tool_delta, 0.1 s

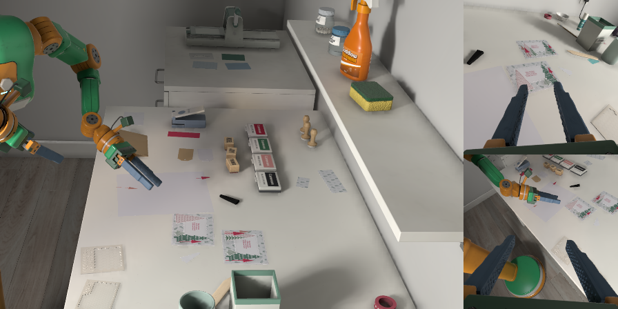R -347 636 1155, 30 65 69, 78 25 -57, 80. L -149 865 1406, 76 46 -46, -34 -33 -88, 40. Camera 963, 3 48 88, 100 -6 0

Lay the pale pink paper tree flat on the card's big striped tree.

R500500500500500500500 L466474474515496500500
